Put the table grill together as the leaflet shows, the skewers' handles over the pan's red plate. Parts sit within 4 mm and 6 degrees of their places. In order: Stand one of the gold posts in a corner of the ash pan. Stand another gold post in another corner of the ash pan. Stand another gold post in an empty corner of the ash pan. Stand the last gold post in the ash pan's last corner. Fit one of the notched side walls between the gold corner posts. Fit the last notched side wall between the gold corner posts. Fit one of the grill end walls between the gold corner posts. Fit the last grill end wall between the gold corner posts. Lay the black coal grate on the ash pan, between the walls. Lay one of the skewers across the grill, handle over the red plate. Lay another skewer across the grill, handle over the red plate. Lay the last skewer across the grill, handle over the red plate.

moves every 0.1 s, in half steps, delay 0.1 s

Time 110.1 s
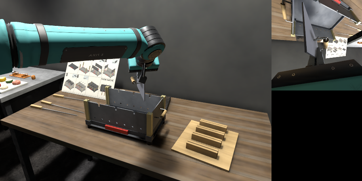C523 R503567440488571569401500483003

R398504563502540500500
R402506561502536500500
R405510556500532500500
R409510554500530500500
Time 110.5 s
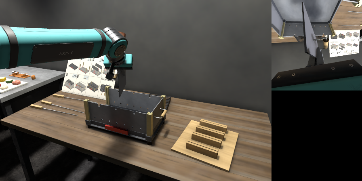C523 R482568454509571570401500513003

R413514552500526500500
R413512550502524500500
R415514550502522500500
R415516548502520500500
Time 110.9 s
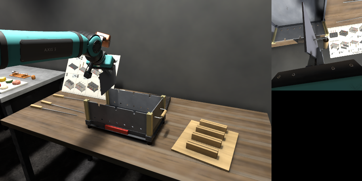C523 R465571464522571567405500531003

R429520540500514500500
R447522529500510502500
R470512515
hold
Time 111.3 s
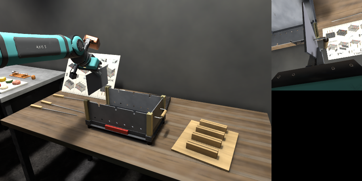C523 R452576473529571564409501541003

R498496498502500500500
hold
hold
hold
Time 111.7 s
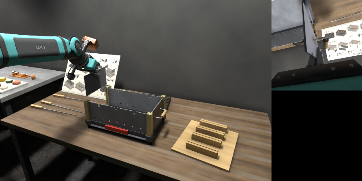C523 R450576474529571564409500542003

hold
R500496496
R502496494
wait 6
R500500494
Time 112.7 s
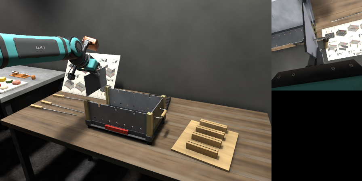C523 R451577473529571564409500542003

R500504492
R500508492
R500508494
R500508496
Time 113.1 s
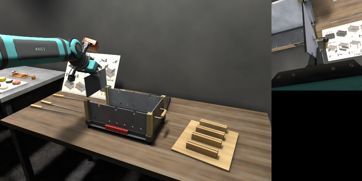C523 R451578473529571564409500542003

R500508496
R498510496
R498510498
R500508498
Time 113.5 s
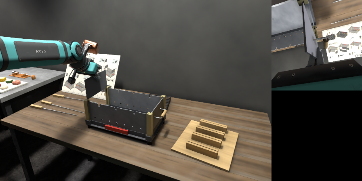C523 R451580472529571564409500542003

R500506498
R500502496
hold
hold
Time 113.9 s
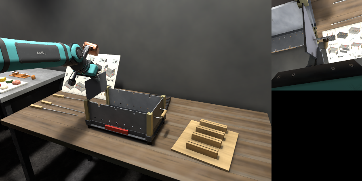C523 R451583473529571564409500542003

R500504498
R500514498
R500532498
R500544496
R500556496
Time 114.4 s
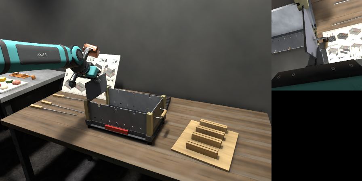C523 R451586473529571564409500542003

R498558496
R498560496
R500558496
R500550498
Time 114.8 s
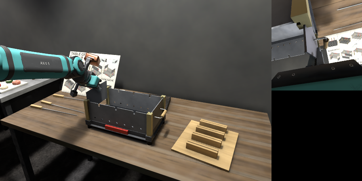C523 R450597472529571564409500542003

R500540496
R500522498
R500512496500500500524
R500504498
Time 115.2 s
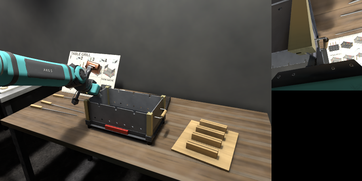C523 R451606473529571564409500542003

hold
hold
hold
hold
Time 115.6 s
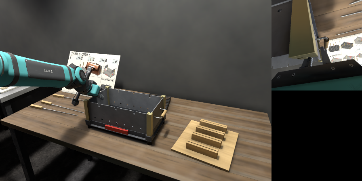C523 R451607473529571564409500542027

hold
hold
R500486498
R500470498
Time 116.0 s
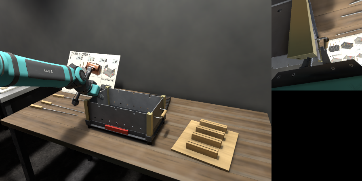C523 R451607473529571564409500542027

R504446500500504500500
R512428506498508502500
R537422521498520506500
R561432534496530508510
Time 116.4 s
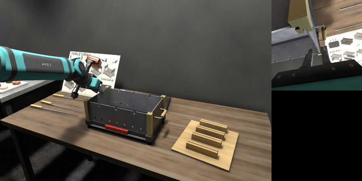C523 R452597473531571563411499545027

R575452544496538510500
R575466544494540510500
R571476540496542510500
R567482538496540510500
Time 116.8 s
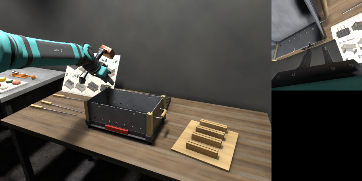C523 R466588482540576552424495565037

R563488536496540510500
R561492534494540510500
R561494532494542510500
R559496531494542510500
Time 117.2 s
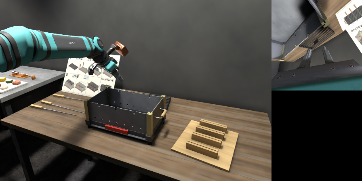C523 R478587489546581538444493583037

R559500533496540510500
R557504533496540510500
R557510531494540510500
R557516531494540510500
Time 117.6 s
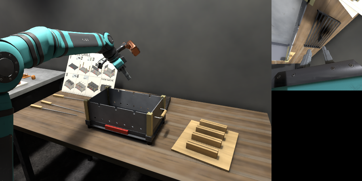C523 R489587495548585523469492595037

R555524531494540510500
R553530531494540510500
R553538531494540510500
R553546531494540510500
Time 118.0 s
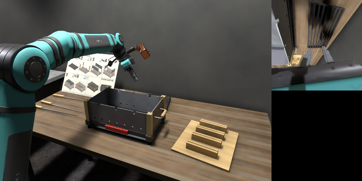C523 R499592502545589507496495600037

R555556531494540510500
R553562531496540510500
R551562529496534508500
R543556525496526506500
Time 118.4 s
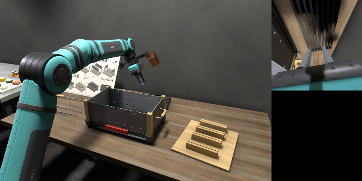C523 R508602507540592494519498598037

R526542515498514504500
R512528506
R502510498500502500500
hold
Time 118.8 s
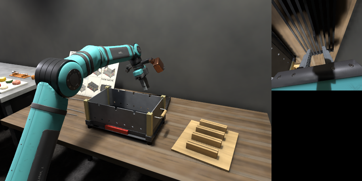C523 R514612511535593488531500595037

R500498498
hold
hold
R496512500502498500500
R494530502
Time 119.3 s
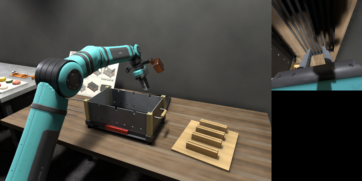C523 R514612511535593488531501595037

R494550500500498500500
R498558500
R500554498
R500540498
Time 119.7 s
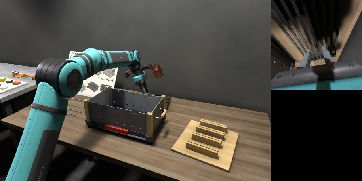C523 R513622512536593488530500595037

R500524496
R500512498
hold
hold
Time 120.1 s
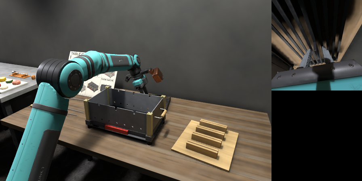C523 R513627512536593488530500595037

R500498498500500500464
hold
hold
R500496496
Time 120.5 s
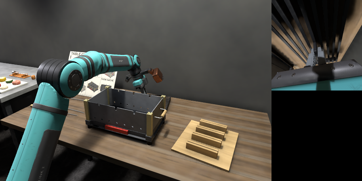C523 R513627512536593488530500595008

hold
hold
R500484496
R500468496
R498436490
